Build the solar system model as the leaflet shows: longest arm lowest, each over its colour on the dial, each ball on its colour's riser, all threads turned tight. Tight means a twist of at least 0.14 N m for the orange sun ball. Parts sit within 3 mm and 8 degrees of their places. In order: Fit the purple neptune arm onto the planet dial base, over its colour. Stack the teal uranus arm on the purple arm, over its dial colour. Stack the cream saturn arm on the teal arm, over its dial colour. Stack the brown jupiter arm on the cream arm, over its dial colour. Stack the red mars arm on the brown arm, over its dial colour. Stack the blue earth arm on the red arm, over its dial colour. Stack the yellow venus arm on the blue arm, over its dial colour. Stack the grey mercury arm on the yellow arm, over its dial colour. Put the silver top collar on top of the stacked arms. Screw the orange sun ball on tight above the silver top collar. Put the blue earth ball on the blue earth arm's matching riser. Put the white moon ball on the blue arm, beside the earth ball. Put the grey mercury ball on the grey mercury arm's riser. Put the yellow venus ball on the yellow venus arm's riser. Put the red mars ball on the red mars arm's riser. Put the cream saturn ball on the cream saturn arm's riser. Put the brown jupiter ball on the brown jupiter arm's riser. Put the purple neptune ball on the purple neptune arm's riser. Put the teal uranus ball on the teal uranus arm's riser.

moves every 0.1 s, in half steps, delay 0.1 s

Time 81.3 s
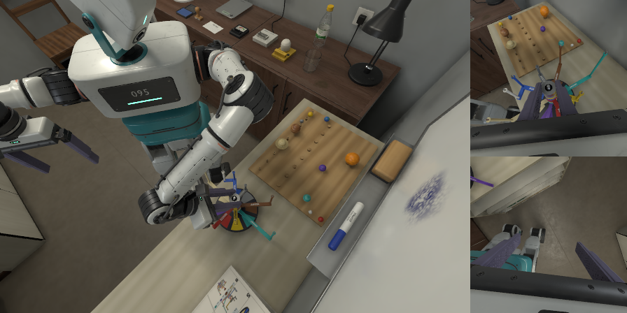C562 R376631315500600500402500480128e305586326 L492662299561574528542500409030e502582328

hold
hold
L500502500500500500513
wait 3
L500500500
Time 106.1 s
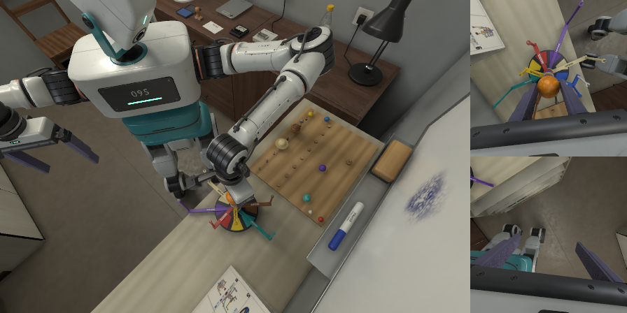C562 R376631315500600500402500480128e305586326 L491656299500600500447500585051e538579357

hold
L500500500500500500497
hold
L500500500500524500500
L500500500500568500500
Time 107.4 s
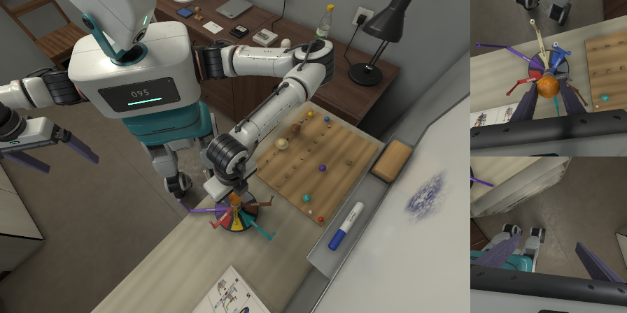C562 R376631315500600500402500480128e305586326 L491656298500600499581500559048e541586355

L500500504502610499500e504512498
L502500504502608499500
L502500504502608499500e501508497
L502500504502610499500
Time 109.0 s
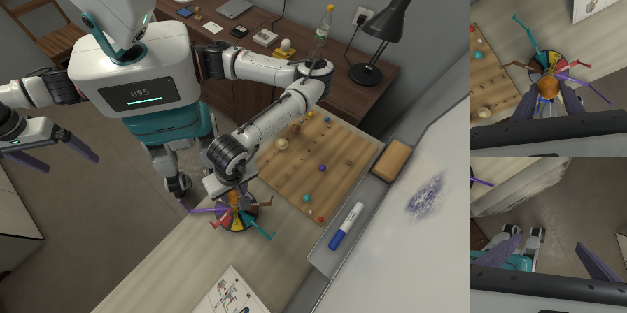C562 R376631315500600500402500480128e305586326 L491656299499600501414500449048e542595353

L504500498500608500500
L502500499500608500500
L502500499500584500500e500502500
L502500499500540500500
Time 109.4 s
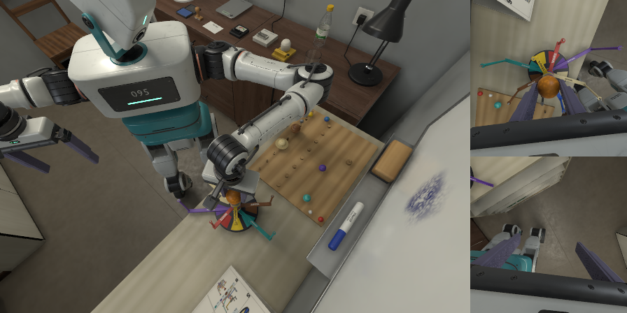C562 R376631315500600500402500480128e305586326 L491656299500600501404500529048e543598352

hold
hold
L500500500500500500508
hold
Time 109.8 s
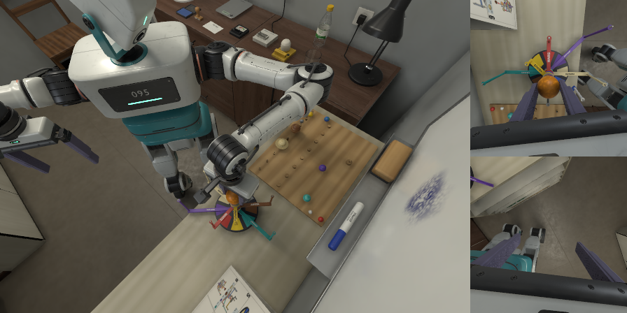C562 R376631315500600500402500480128e305586326 L491656299500600501416500555048e543598353

hold
hold
L500500500500492500500
L500500500500452500500
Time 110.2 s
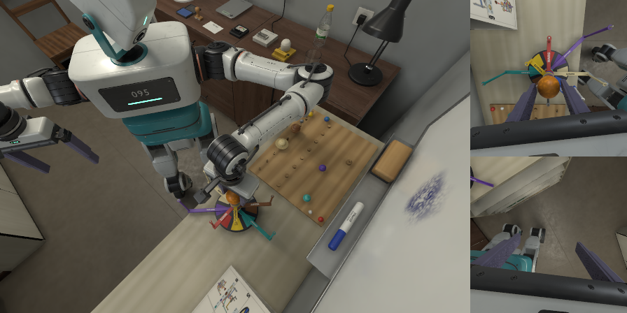C562 R376631315500600500402500480128e305586326 L491656299500600500416500554056e543598353

L500502500500412500500
L500502500500396500500e499488503
L500500500500392500500
L499498498500390500500
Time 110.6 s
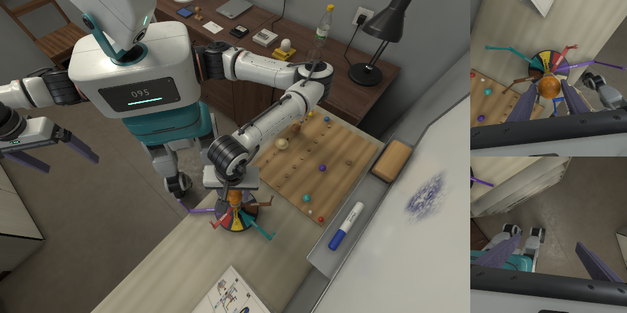C562 R376631315500600500402500480128e305586326 L491656299500600501400500503056e543596353

L500500500500390500500
L500500500499392498500e499488503
L500500500499392498500
L500500500500392500500e499490503
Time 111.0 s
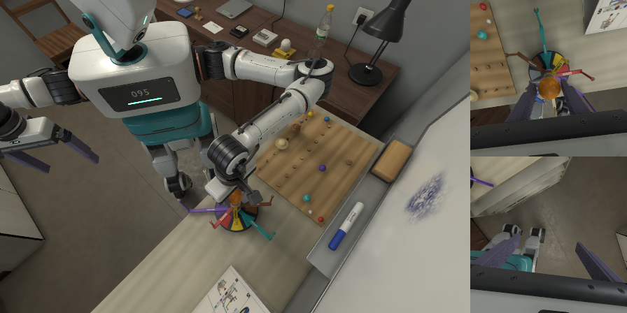C562 R376631315500600500402500480128e305586326 L491656299500600500439500421056e543595353

L500500500501392502500
L500500500500390500500e496486502
L500500500500390500500
L500500500500392500500
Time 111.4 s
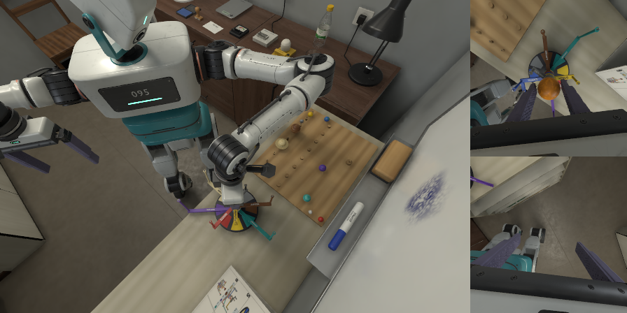C562 R376631315500600500402500480128e305586326 L491656299500600500518500402056e542592354

L500500500500392500500e496486502
L500500500500392500500
L500500500500392500500
L500500500500390500500e496488502
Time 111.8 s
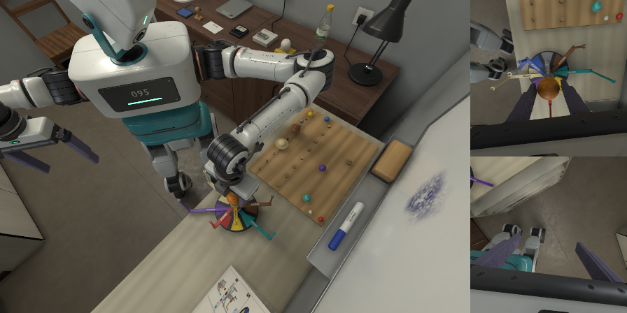C562 R376631315500600500402500480128e305586326 L491656299500600500585500447056e542590354

L500500500500390500500
L500500500500392500500
L498500501501392502500e497486504
L500500500501392502500
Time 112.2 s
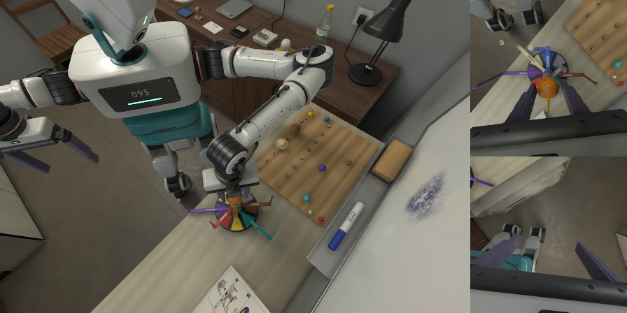C562 R376631315500600500402500480128e305586326 L491656299500600500596500528056e541588355

L500498500500392500500
L500500500500392500500e495484503
L500500500500390500500
L500500500500390500500
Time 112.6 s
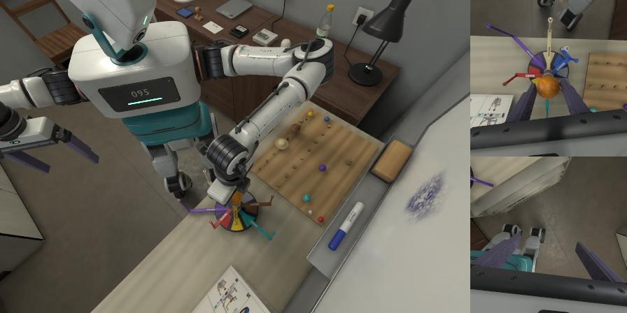C562 R376631315500600500402500480128e305586326 L491656299500600500544500590056e540584355

L500500500500392500500e493482504
L500500500500392500500
L500500500500398500500
L500500500500438500500
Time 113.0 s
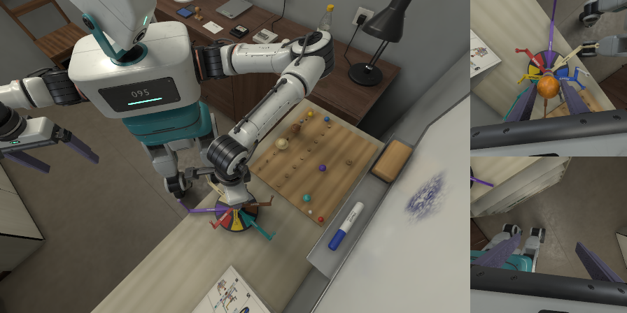C562 R376631315500600500402500480128e305586326 L491656299500600501463500593056e539581356

L500498500500480500500
hold
L500500500500500500497
hold
hold
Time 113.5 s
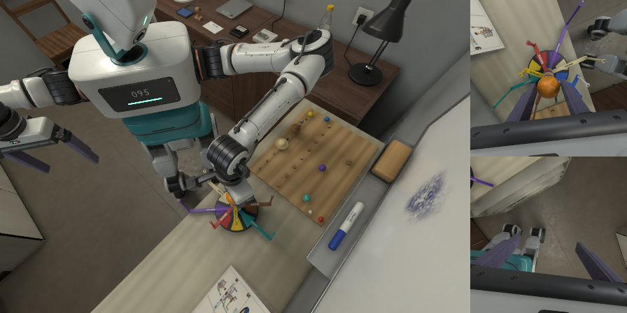C562 R376631315500600500402500480128e305586326 L491656299500600500447500585056e538580356

hold
L500500500500500500497
hold
L500500500500500500497
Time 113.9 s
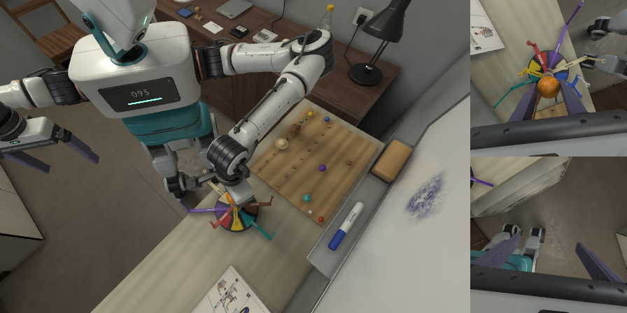C562 R376631315500600500402500480128e305586326 L491656299500600500447500585050e538580356

hold
L500500500500500500497
hold
L500500500500508500497
L500500500500548500500e503502501
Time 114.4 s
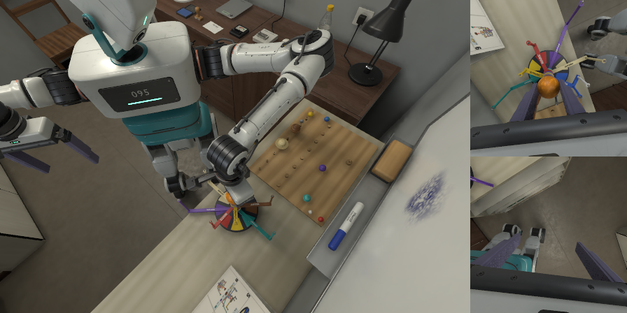C562 R376631315500600500402500480128e305586326 L491656299500600500447500585047e538580356

L500500500500588500500
L500500500500606500500
L500500500500608500500e506514499
L501500502500608500500
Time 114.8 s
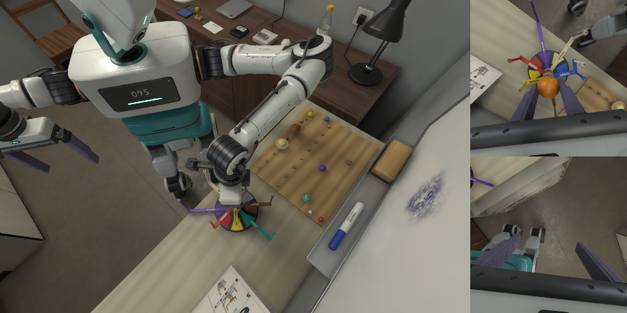C562 R376631315500600500402500480128e305586326 L491656298500600500510500599047e539583356

L501500502500610500500
L499500503500610500500e504510498
L499500503500608500500
L499500503500608500500
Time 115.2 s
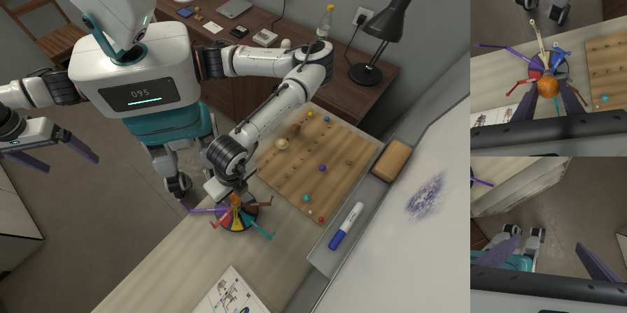C562 R376631315500600500402500480128e305586326 L491656298500600500581500559047e540585355

L502500504500610500500e504512500
L502500504500610500500
L502500504500608500500
L502500504500608500500e504512498
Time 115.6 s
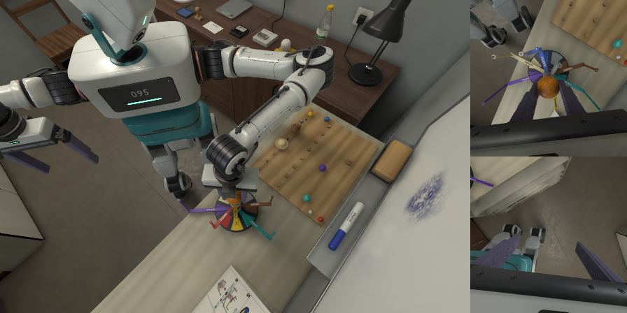C562 R376631315500600500402500480128e305586326 L491656298500600499598500480047e541588355

L502500504502608499500
L502500504502608499500
L504500503500610500500e503510501
L504500503500610500500
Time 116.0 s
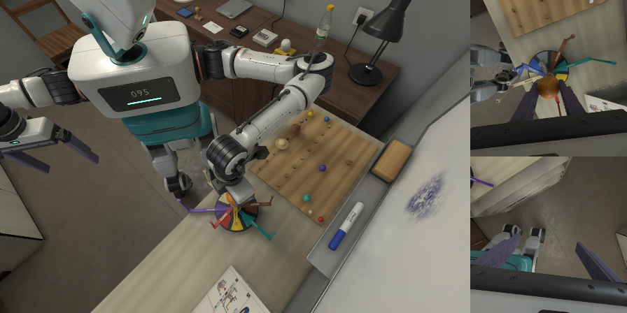C562 R376631315500600500402500480128e305586326 L491656298500600500551500414047e542591354

L504500503502608499500
L504500503502608499500e501508497
L504502503500608500500
L504502500500608500500
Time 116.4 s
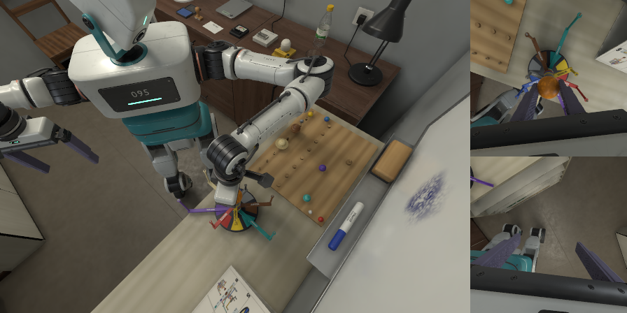C562 R376631315500600500402500480128e305586326 L491656298499600500470500405047e542594354

L504502500499610498500e502508499
L504502500499610498500
L504502500500608500500e498504496
L503502501500608500500
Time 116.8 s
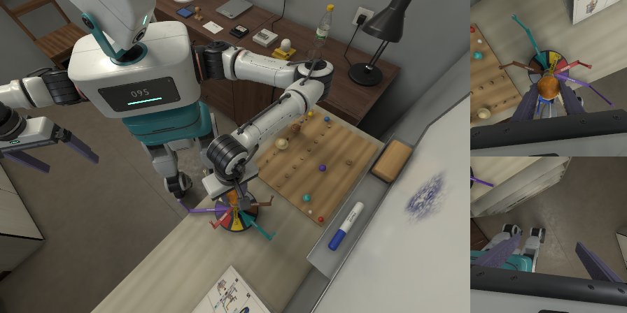C562 R376631315500600500402500480128e305586326 L491656299500600500414500449047e543596353

L502502499499608498500
L502502499500608500500e502510499
L502502499500602500500
L502500499500562500500
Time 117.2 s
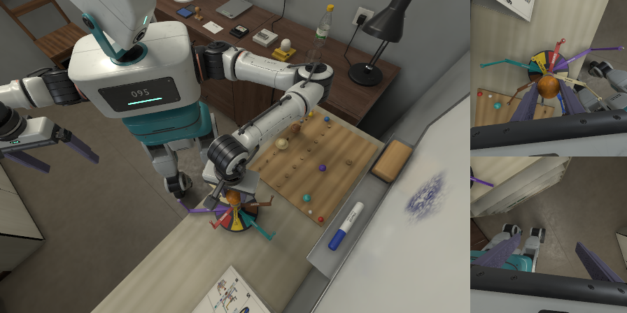C562 R376631315500600500402500480128e305586326 L491656299500600500408500538047e543598353

L502500499500522500500
hold
hold
L500500500500498500509
hold
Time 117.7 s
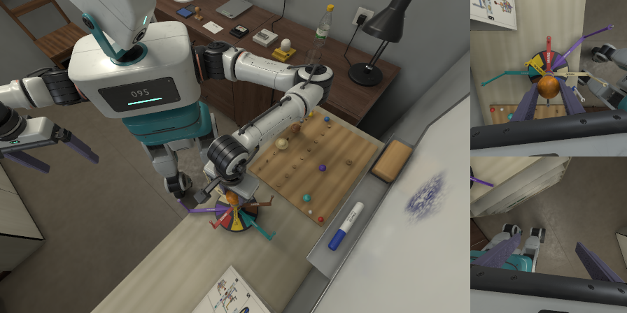C562 R376631315500600500402500480128e305586326 L491656299500600500417500555047e543598352

hold
hold
L500500500500492500500
L500502500500456500500e498490501
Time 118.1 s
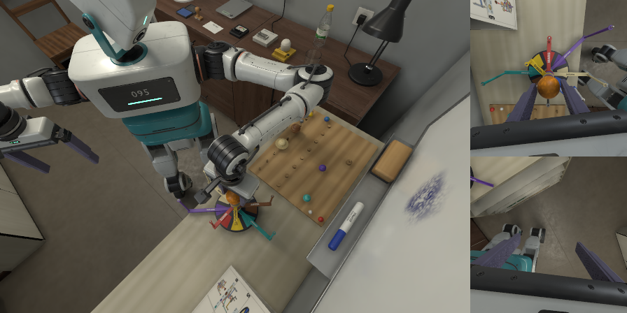C562 R376631315500600500402500480128e305586326 L491656299500600500416500555056e543598352

L500502500500416500500
L500500500500398500500
L500500500500394500500
L500500500500394500500e499488503
